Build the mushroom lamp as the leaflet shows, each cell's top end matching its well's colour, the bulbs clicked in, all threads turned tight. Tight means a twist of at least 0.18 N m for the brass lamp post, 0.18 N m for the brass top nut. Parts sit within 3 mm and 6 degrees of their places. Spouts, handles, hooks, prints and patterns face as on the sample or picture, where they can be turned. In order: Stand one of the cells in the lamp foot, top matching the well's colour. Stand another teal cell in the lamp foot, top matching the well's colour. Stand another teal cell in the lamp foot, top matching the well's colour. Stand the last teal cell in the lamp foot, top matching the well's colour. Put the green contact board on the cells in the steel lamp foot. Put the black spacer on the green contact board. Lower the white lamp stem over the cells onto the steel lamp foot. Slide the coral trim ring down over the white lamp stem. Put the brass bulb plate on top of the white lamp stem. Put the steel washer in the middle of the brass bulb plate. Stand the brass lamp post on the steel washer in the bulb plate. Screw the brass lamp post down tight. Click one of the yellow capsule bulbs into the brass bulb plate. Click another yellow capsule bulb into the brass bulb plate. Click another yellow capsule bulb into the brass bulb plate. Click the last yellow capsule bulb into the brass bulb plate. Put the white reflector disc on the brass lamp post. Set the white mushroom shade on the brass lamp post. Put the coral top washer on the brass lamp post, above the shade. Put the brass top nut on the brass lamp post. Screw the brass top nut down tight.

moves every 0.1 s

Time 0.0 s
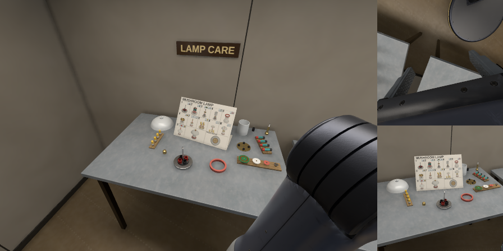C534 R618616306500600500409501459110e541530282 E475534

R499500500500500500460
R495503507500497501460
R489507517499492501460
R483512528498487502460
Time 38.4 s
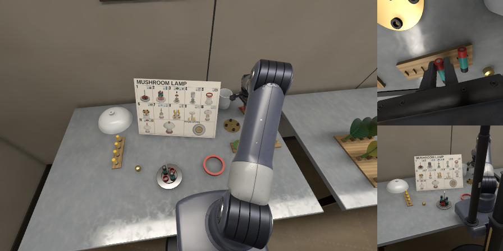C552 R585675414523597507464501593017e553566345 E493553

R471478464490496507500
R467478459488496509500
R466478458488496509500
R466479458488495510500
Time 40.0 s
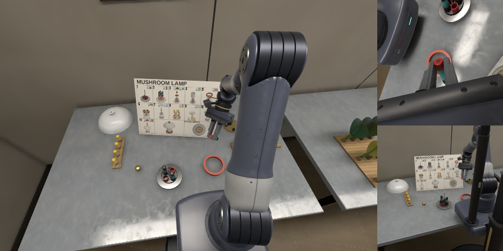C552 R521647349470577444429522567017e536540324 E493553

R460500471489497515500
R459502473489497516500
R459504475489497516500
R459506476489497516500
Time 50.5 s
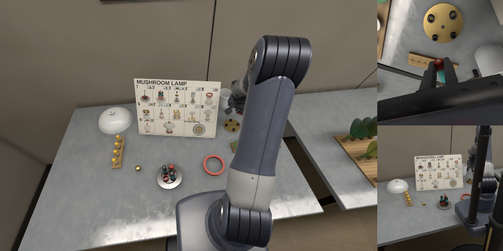C552 R568661398528593526415511552017e543544328 E493553

R483491478500484491500
R483492479500485491500
R481492478500484491500
R480492479500484490500
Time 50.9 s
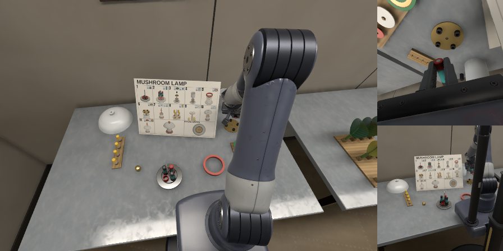C552 R559657389533588533407523530017e537538320 E493553

R479493480500485490500
R478493480499485490500
R477493479499485489500
R475493479498485489500
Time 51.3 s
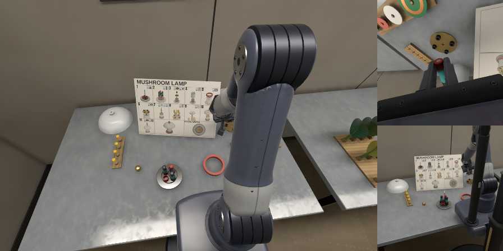C552 R549654380539583540408539508017e531533313 E493553

R474493480498485489500
R472493479498485488500
R471494478498486488500
R470494479497486488500
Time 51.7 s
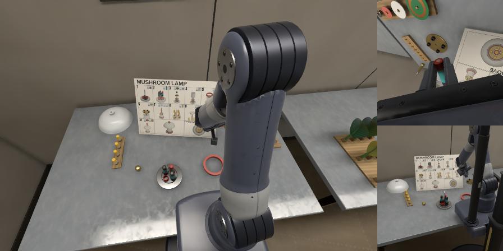C552 R537651371543577546417554487017e523531307 E493553

R470494479497487488500
R469494478497487488500
R468495477496487487500
R468495478496488487500
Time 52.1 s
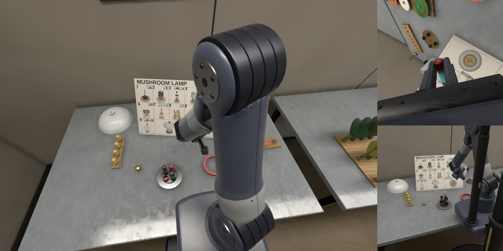C552 R523649362548571551433568469017e514530302 E493553

R468496478496488487500
R467496478496488486500
R467496478495489486500
R468496478495490486500
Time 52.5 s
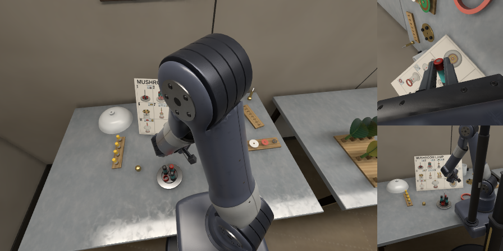C552 R508647352553564556455577454017e504532298 E493553

R467496477495489486500
R467497478495489486500
R469497479494490486500
R470497479494491485500
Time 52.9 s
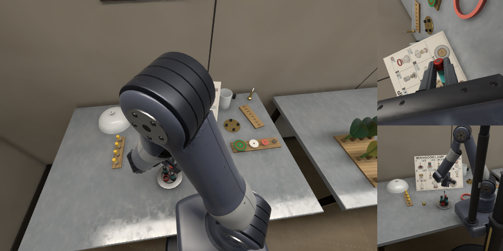C552 R494646343557557560481580443017e493535292 E493553

R472497480494491485500
R473498481494491485500
R475499481494491485500
R477499481494492485500
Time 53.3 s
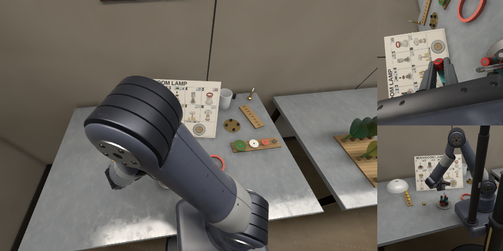C552 R482645334561549563508575435017e483539287 E493553

R478499482494492484500
R481499484494493484500
R483500485494493485500
R486501486494493485500
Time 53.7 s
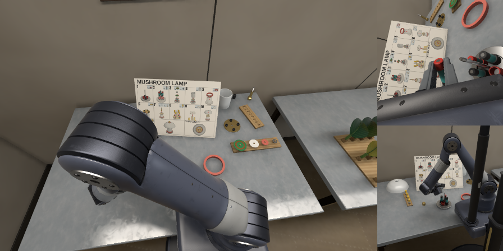C552 R473645327564540566532564430017e474545282 E493553

R489501487493493484500
R491501489493494484500
R493502490493494484500
R497503491494495484500
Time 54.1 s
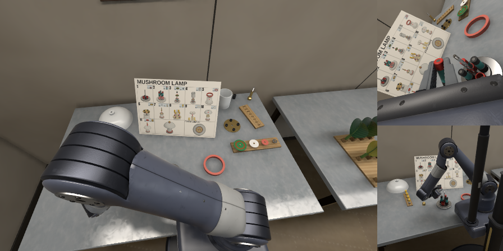C552 R470646322566531568552546428017e468551278 E493553

R500503492494495483500
R502504493493495483500
R505505494493496483500
R507507495493496484500
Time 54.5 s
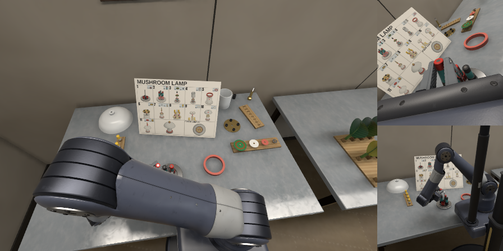C552 R471648319568521570566524429017e462556276 E493553

R508509496493497484500
R509513497494497484500
R509519498494498486500
R507521498496499491500
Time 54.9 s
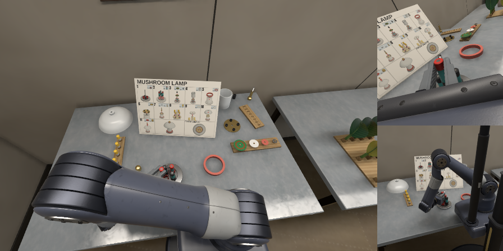C552 R474655318569512571572502430017e456565275 E493553

R504520499498499496500
R501515500
R500507501
hold
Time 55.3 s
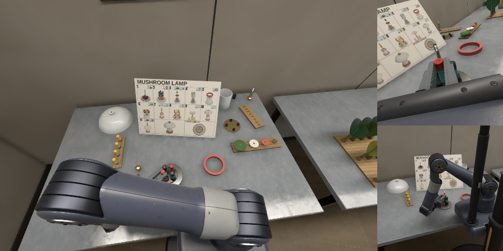C552 R474661318569512572572499431017e453571275 E493553

hold
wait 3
R502499501
hold
hold
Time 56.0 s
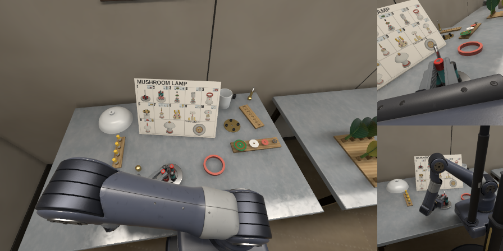C552 R475660318569512572572500431017e453571275 E493553

hold
R502503500
R503506500
R503507500
R502507500
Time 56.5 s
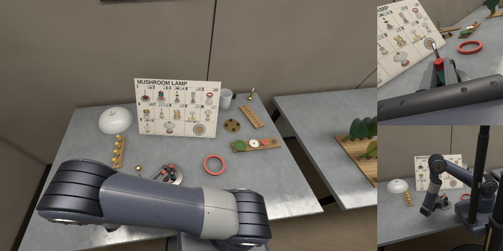C552 R475662318569512572572500431017e452572275 E493553

hold
hold
hold
R500506500
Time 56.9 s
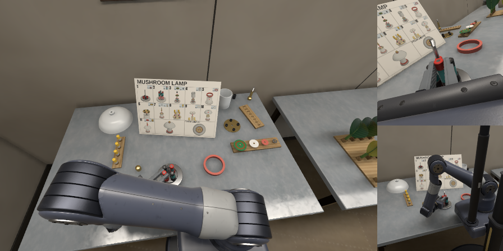C552 R475664318569512572572500431017e451573275 E493553

R500512500
R501513500
R501510500
hold
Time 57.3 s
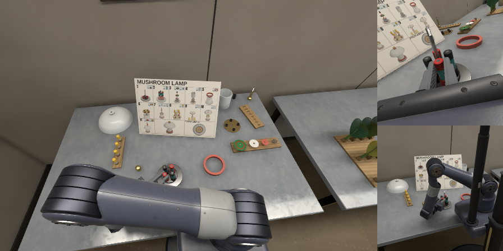C552 R475668318569511572572500431017e449578275 E493553

R501501500
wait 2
R501501500500500500510
R501501500500500500506
hold
